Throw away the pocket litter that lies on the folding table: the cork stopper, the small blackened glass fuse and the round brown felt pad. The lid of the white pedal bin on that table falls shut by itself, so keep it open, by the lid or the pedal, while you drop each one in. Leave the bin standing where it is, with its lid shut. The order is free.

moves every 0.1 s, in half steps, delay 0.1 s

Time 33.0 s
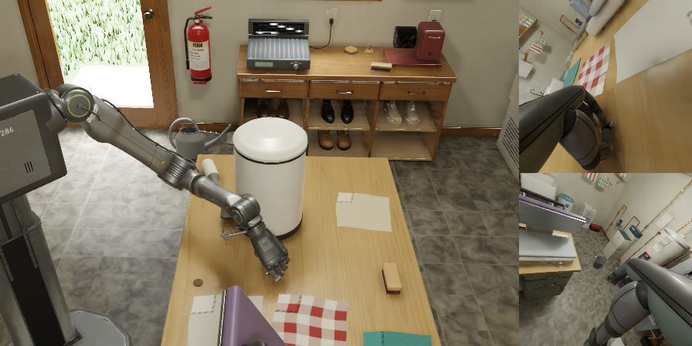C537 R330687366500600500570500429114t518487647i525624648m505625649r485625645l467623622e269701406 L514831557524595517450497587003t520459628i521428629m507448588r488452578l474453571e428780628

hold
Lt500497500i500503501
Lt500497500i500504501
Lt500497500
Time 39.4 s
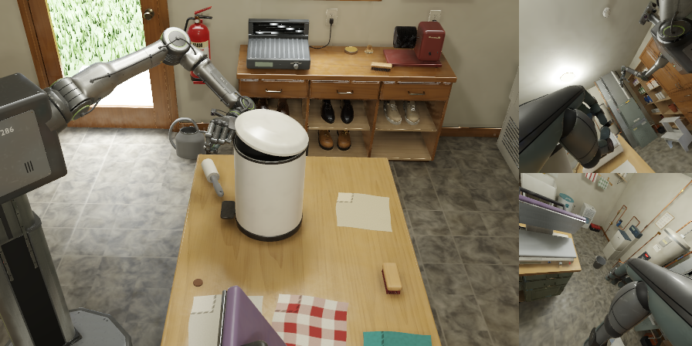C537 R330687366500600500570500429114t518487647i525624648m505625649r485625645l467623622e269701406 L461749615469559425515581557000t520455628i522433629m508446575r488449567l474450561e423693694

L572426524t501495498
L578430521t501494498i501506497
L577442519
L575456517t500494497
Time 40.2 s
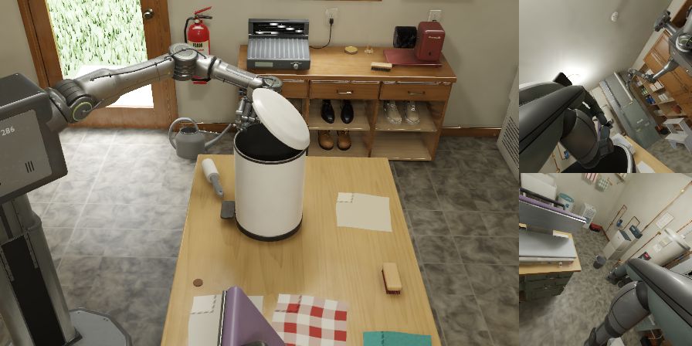C537 R331687367500600500570500429114t518487647i525624648m505625649r485625645l467623622e269701406 L486733622468558425515581557000t520455628i522433629m508446575r488449567l474450561e431704688

L557492511
L536494505
L517496503
hold
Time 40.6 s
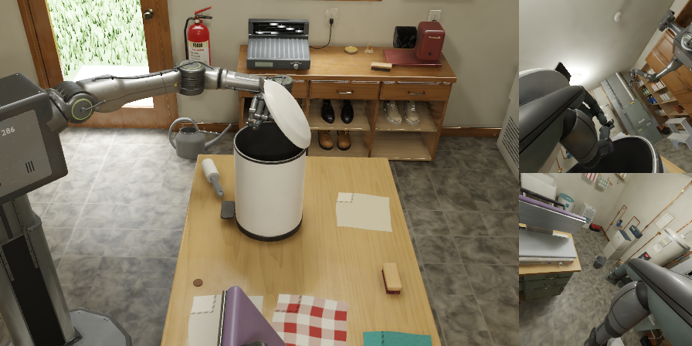C537 R331687366500600500570500429114t518487647i525624648m505625649r485625645l467623622e269701406 L495732623468558425515581556000t520455628i522433629m508446575r488449567l474450561e438715679

hold
hold
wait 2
L496496499
L494496499
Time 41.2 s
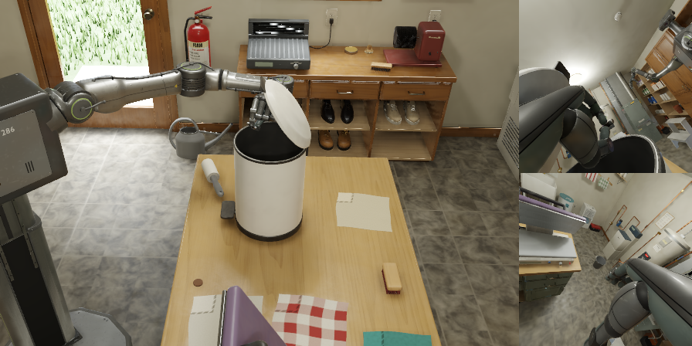C537 R331687366500600500570500429114t518487647i525624648m505625649r485625645l467623622e269701406 L495732623468558425515581557000t520455628i522433629m508446575r488449567l474450561e438716678

L492496500
hold
L494496499
hold
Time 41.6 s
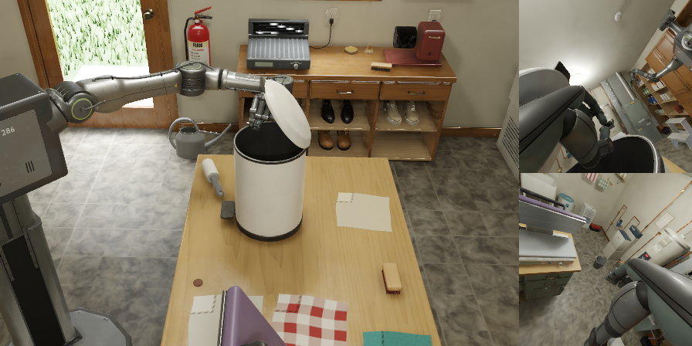C537 R331687366500600500570500429114t518487647i525624648m505625649r485625645l467623622e269701406 L495732623468558425514581557000t520455628i522433629m508446575r488449567l474450561e438716679

hold
Lt501496499i501505498
Lt500499500i500501500
Lt500501500i500499500
hold
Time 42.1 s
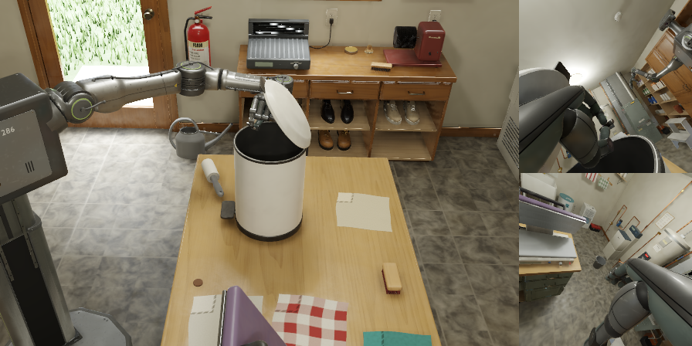C537 R331687366500600500570500429114t518487647i525624648m505625649r485625645l467623622e269701406 L495732623468558425514581557000t520455628i522432629m508446575r488449567l474450561e438716679

Lt500501499i500499499
Lt500501500i500499500
Lt500504500i499496500
Lt500508500i499493500m500501505r500502503l501502503
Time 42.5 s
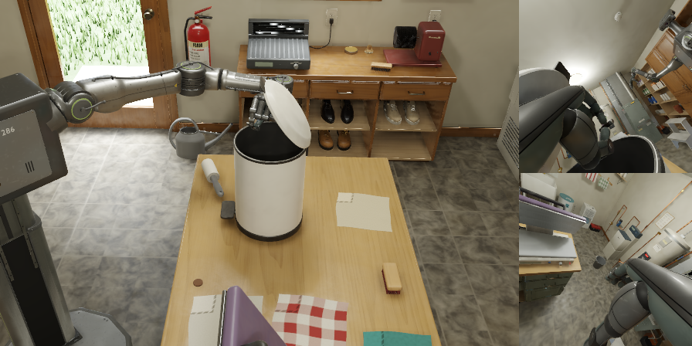C537 R331687366500600500570500429114t518487647i525624648m505625649r485625645l467623622e269701406 L495732623468558425514581557001t520457628i522431629m508446575r488449567l474450561e438716679

Lm500502508l501503504
Lt501505500m500502509r500502508l501502507
Lm500500507r500501506
Lm500500505l500500504
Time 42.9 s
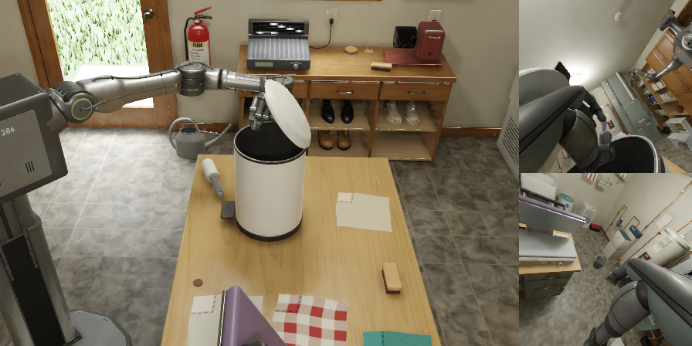C537 R331687366500600500570500429114t518487647i525624648m505625649r485625645l467623622e269701406 L495732623468558425515581557011t520464628i521424629m508448583r488451571l474453565e438716679

Lr500500502l500500502
Lm500500502r500500502l500500502
Lr500500502
Lr500500502l501500501
Lr500501502l501500501
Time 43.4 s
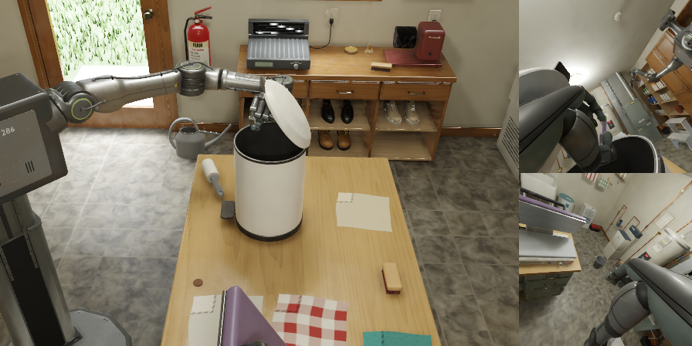C537 R331687366500600500570500429114t518487647i525624648m505625649r485625645l467623622e269701406 L495732623468558425515581557012t521465628i521423629m508448588r488451578l475453570e438716679

hold
Lt500501500i500499500
L479498496t499504500i499495500
L458500492t499508500i499492500
L436500489t499509501i499492500
L426500489t499505500
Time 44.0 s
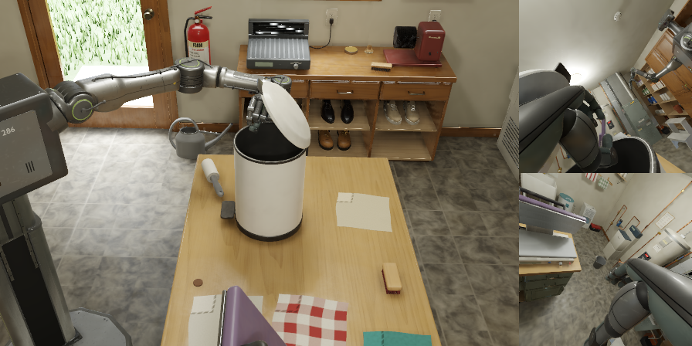C537 R331687366500600500570500429114t518487647i525624648m505625649r485625645l467623622e269701406 L492732622468558425515581557021t520471628i520417629m508448588r488452579l475453571e436714681

L422502487
L421508485
L423514485
L421528483
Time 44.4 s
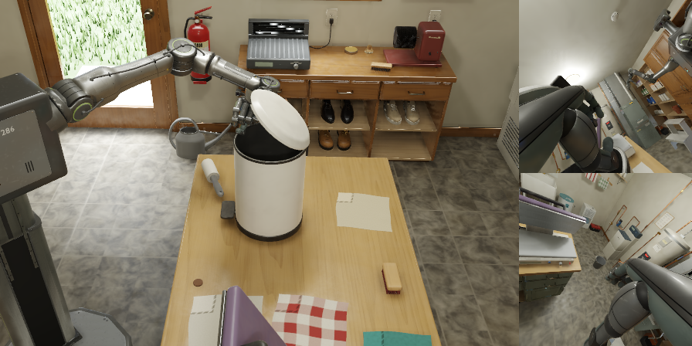C537 R330687367500600500570500429114t518487647i525624648m505625649r485625645l467623622e269701406 L480733620468558425515581557026t519474628i520414629m508448588r488452579l475453571e429700689

L419540484
L413554485
L413556485t501502500
L421558482
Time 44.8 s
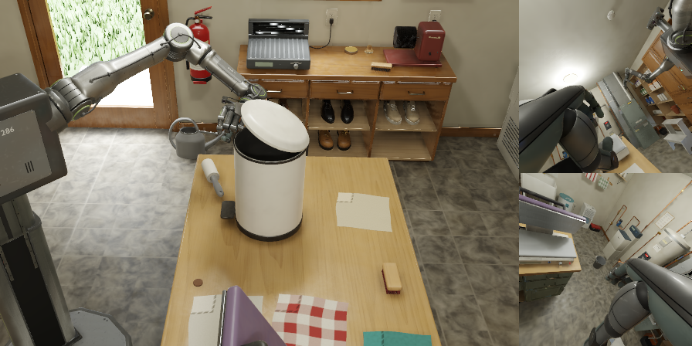C537 R331687366500600500570500429114t518487647i525624648m505625649r485625645l467623622e269701406 L468740617468558425515581557025t519474628i520414629m508448588r488452579l475453571e427687690

L427564474
L429566474
L428566476
L423572481504500497500
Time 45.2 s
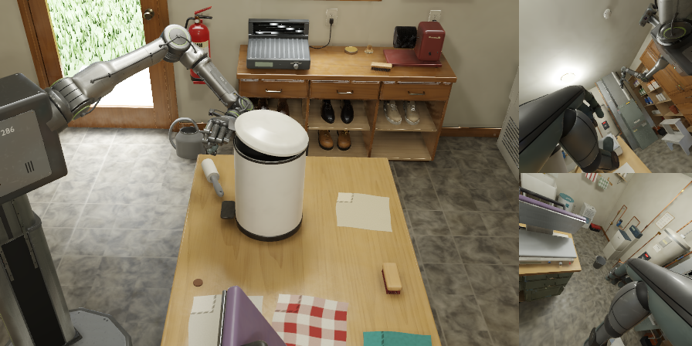C537 R331687366500600500570500429114t518487647i525624648m505625649r485625645l467623622e269701406 L457751614468558425514581556026t520475628i520414629m508448588r488452579l475453571e424690693

L415580483505502495500
L410582469513504491500
L408578449518508488500
L413570426523510485500
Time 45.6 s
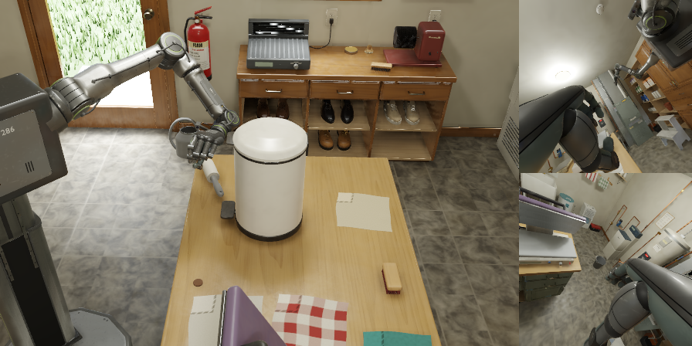C537 R331687366500600500570500429114t518487647i525624648m505625649r485625645l467623622e269701406 L443764610469561427517579559026t520475628i520414629m508448588r488452579l475453571e417699699

L424560409525510485500
L442550404525508483500
L457542409523508483500
L471536416521508483500
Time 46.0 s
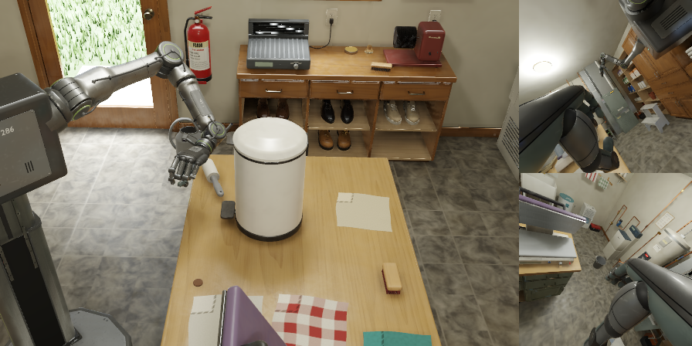C537 R331687366500600500570500429114t518487647i525624648m505625649r485625645l467623622e269701406 L432775596470572438526569567026t520475628i520414629m508448588r488452579l475453571e415709700

L480530424520506486500
L489526429520506486500
L494524432518506488500
L501526434518506488500
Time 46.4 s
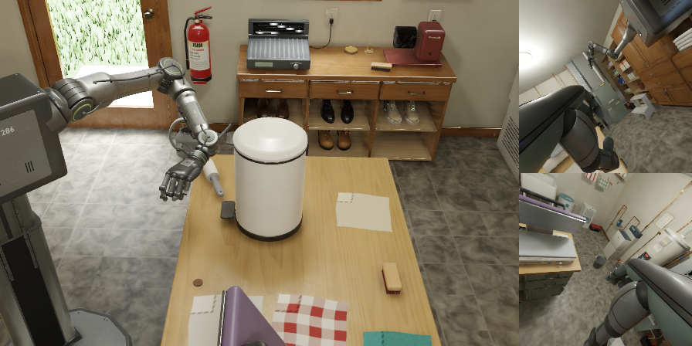C537 R331687366500600500570500429114t518487647i525624648m505625649r485625645l467623622e269701406 L428781584473581448534559573026t520475628i520414629m508448588r488452579l475453571e415723698

L505526434518506488500
L513528434520506486500
L520532430521506483500
L532538426525508483500
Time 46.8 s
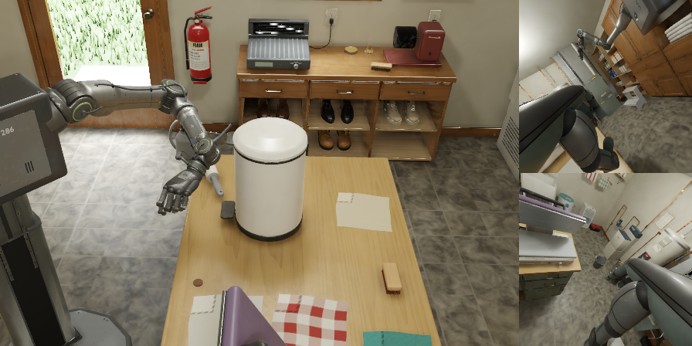C537 R330687366500600500570500429114t518487647i525624648m505625649r485625645l467623622e269701406 L430786574477587457541549577026t520475628i520414629m508448588r488452579l475453571e417740690

L543544422529508480500
L561550420532510479500
L578558423534512477500
L590566431536512476500
